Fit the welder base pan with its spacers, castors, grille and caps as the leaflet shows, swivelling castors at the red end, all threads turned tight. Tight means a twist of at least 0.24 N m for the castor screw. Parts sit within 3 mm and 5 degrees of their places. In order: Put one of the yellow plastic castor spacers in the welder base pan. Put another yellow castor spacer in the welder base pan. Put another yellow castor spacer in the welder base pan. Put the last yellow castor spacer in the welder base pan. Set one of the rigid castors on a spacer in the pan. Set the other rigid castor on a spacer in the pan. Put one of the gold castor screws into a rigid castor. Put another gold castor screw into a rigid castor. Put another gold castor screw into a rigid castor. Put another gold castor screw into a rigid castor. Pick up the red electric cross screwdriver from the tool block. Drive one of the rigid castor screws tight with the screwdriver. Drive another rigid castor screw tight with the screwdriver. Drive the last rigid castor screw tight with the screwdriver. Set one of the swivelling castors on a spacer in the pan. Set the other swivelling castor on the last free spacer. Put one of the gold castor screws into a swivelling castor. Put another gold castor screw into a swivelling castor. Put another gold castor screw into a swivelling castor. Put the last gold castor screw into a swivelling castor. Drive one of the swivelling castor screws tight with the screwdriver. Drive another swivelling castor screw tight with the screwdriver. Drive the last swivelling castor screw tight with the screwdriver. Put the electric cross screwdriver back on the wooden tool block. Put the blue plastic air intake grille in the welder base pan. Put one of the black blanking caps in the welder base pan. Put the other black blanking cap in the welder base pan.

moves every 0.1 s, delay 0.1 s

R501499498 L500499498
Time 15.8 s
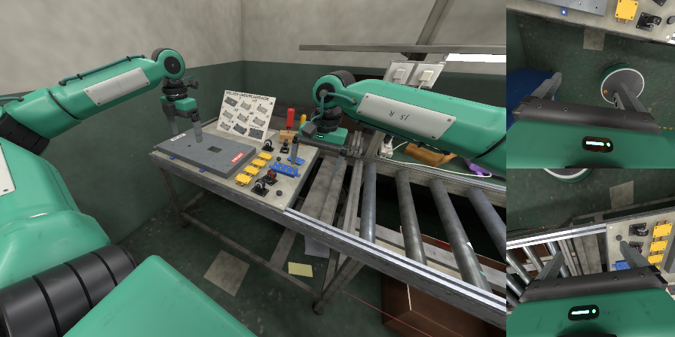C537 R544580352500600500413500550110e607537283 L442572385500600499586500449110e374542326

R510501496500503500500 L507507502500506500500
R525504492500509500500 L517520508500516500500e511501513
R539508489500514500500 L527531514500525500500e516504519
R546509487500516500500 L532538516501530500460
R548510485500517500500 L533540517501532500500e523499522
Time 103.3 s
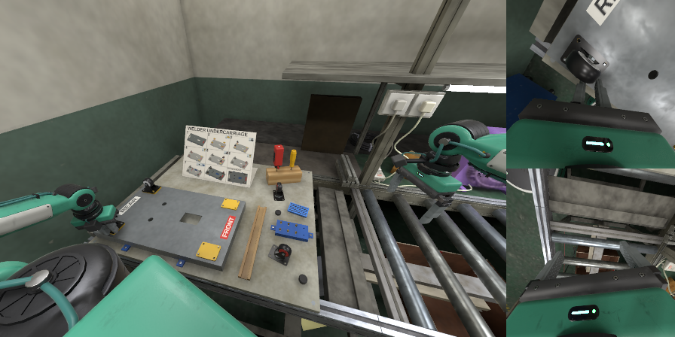C536 R613600337500600500491500600110e643549253 L363651346496599510596500529018e349561260

hold
L500495500
L500485499
L500473497
L501464495e505489473
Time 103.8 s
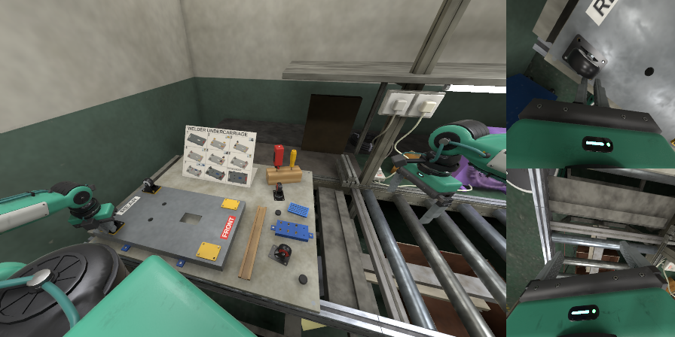C536 R613600337500600500491500600110e643549253 L363647345497599510596500529013e349560258

L513465496e504491477
L530474500498500499500e502493491
L545488504e500494504
L554501506497500499504e498499514
L558506507e498501523
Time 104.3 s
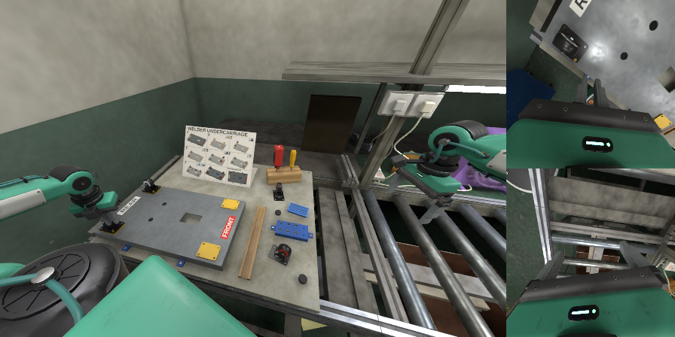C536 R613600337500600500491500600110e643549253 L377633344497600509596500529013e349557257

L559508507498500499500e498501529
L559508507498500499500e499505535
L559508507498500499500e501507540
L558508507498500499500e504507545
L559508507497500498500e508508551
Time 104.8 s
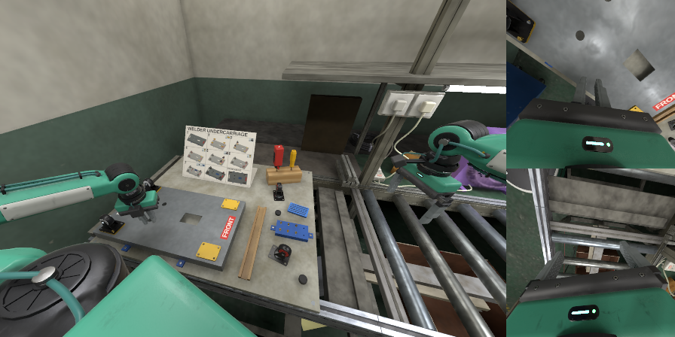C536 R613600337500600500491500600110e642549253 L408636347498600505596501529017e348559278

L559507507e511508553
L559508507498500499500e516511557
L558508507498500499500
L559507507498500499500
L559507507498500499500
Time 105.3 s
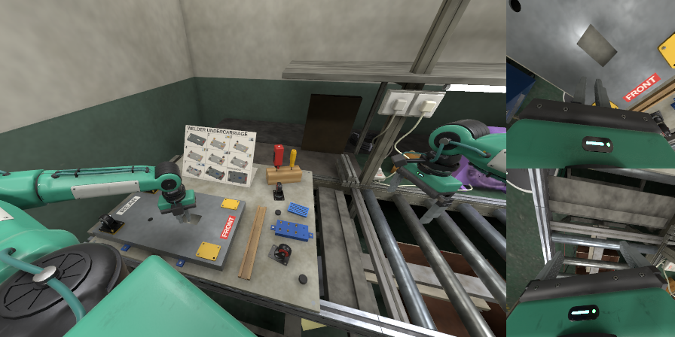C536 R612600337500600500491500600110e642549253 L435638350499600502596501529017e356564309

L559508506498500499500
L559508507498500498500
L559507507498500498500e547508553
L558507507498500499500e551507550
L558507507498500499500
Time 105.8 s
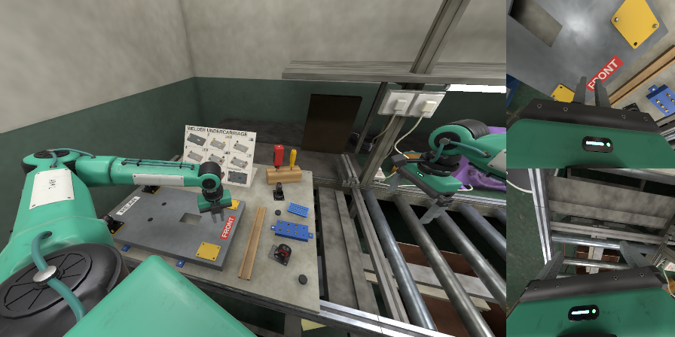C536 R612600337500600500491500600110e642549253 L469642353500600498596500529017e376571338

L558508506498500499500
L559507506498500499500
L559507506498501499500
L559507507498500499500
L559507507498500498500e561505523
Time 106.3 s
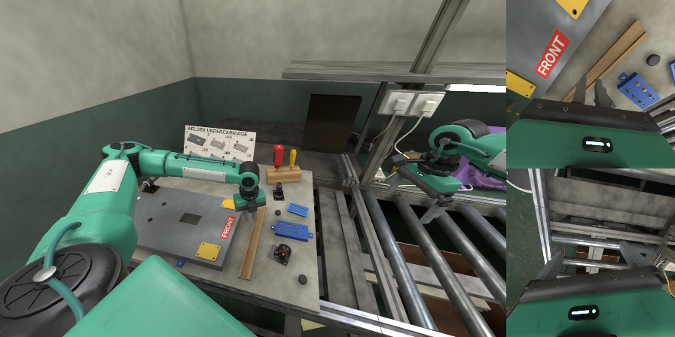C536 R612600337500600500491500600110e642549253 L499645356501600495596501529017e403576358

L558508507498500499500
L557507507498500499500
L559507506498500499500
L557507506
L555507507499500499500
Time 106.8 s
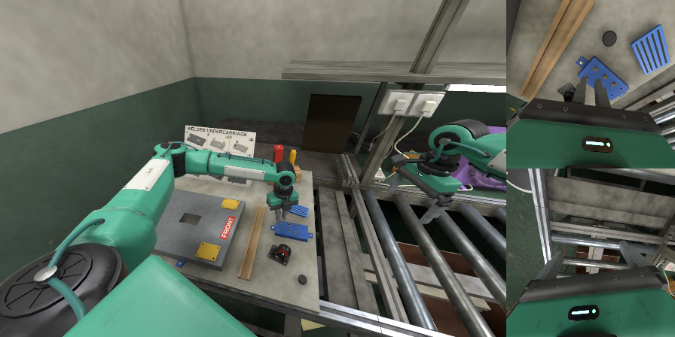C536 R612600337500600500491500600110e642549253 L530648359502600491596501529017e433580367

L540506506499500498500e543502501
L518504503
hold
L498501502
hold
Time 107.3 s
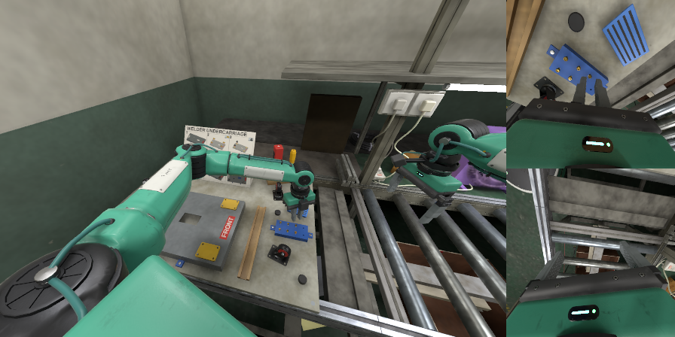C536 R612600337500600500491500600110e642549253 L543649360503599490596500529017e448582368

hold
L501510501
L500519501
L499524500
L499522500
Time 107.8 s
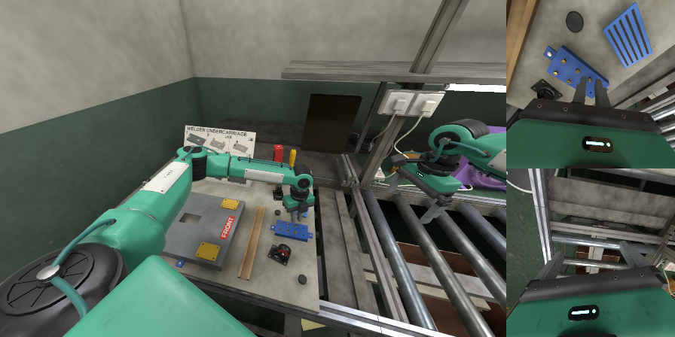C536 R612600337500600500491500600110e642549253 L543653360503599490596500529017e448584367

L500514500
L500506501
hold
L499502501499500500483
hold
L500502502
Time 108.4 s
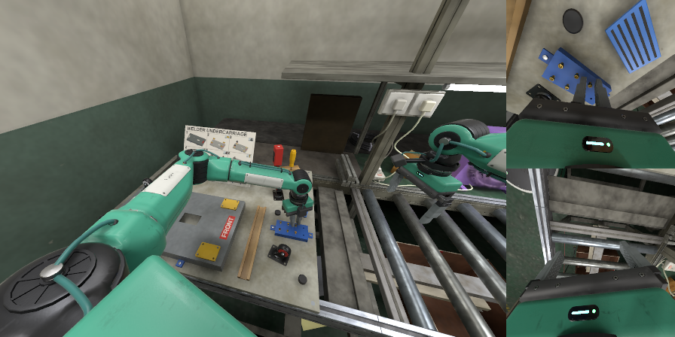C536 R612600337500600500491500600110e642549253 L543658360503599490596500529009e449587367

hold
hold
hold
L500489501
L497477501
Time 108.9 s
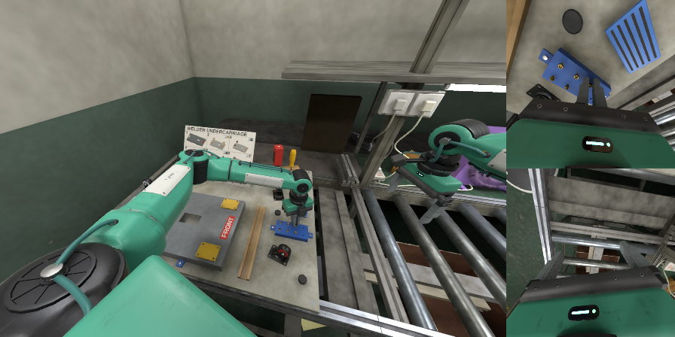C536 R612600337500600500491500600110e642549253 L543658360503599489596500529008e449587367

L483471502e488478504
L467474502e473478503
L453482503500500500500e459484500
L446492503
L443497504
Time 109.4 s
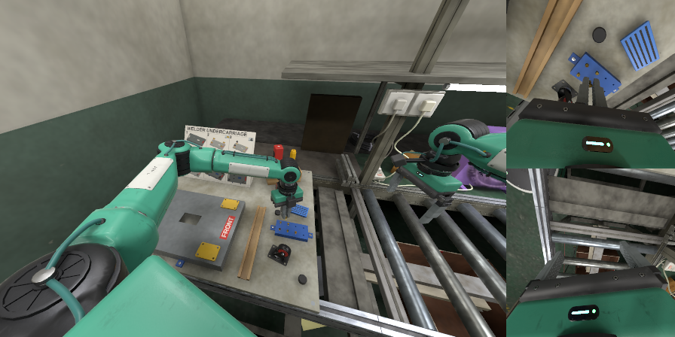C536 R612600337500600500491500600110e642548253 L528645360504599490596499529008e436579368

L443497503
L443497503
L443497503
L443497503e452487480
L444497503
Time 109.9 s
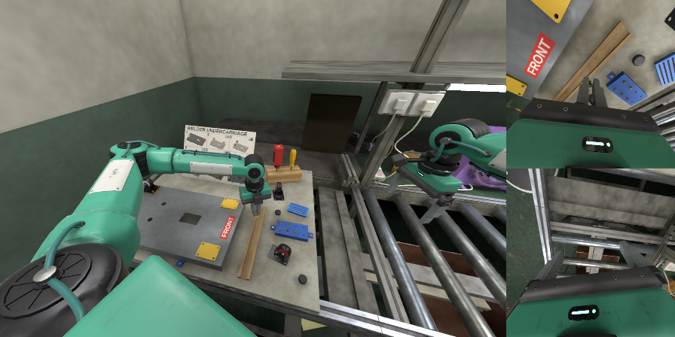C536 R612599337500600500491500600110e642549253 L499642361504599490596499529008e407576360

L444497504500500501500
L443497503
L443497503
L443497503
L444497503
